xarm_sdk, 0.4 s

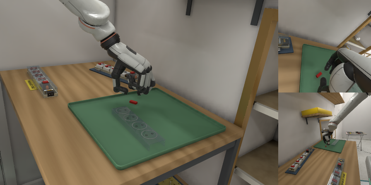R 605 -121 39, 0 1 -100, 84 -54 -1, 14, tips 24 41 155, 24 92 156, 9 62 105, -14 57 94, -30 55 84. Camera 207 -762 365, 51 77 -38, 85 -53 8
arm.set_servo_cartesian([605.4, -121.4, 38.5, -179.6, -0.2, 57.3])
arm.set_gripper_position(90)
arm.move_thumb(24.0, 41.2, 154.7)
arm.move_index(24.4, 92.0, 156.2)
arm.move_middle(9.0, 61.6, 105.3)
arm.move_ring(-14.2, 57.1, 93.6)
arm.move_little(-30.1, 55.3, 84.4)

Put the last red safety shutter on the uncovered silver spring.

arm.set_servo_cartesian([601.3, -123.0, 36.6, -179.6, 0.1, 32.7])
arm.move_thumb(24.1, 41.3, 154.7)
arm.move_index(24.3, 92.0, 156.1)
arm.move_middle(8.9, 61.7, 105.4)
arm.move_ring(-14.3, 57.1, 93.5)
arm.move_little(-29.7, 55.2, 84.4)
